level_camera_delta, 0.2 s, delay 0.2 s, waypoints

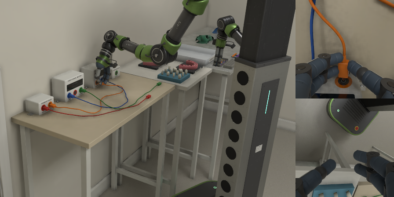R 429 645 2114, -14 94 -30, -10 -31 -94, 27, tips 0 -22 146, 12 22 147, -12 21 147. L -206 729 1939, -5 100 4, -54 0 -84, 7, tips 0 12 144, 12 -11 146, -12 -15 147. Base. Camera 769, 2 39 92, 100 -5 0

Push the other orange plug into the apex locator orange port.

R500500500500501500501t500500500i500501500m500500500 L491499504500501500493t500482491i500515493m500518493 B500499500
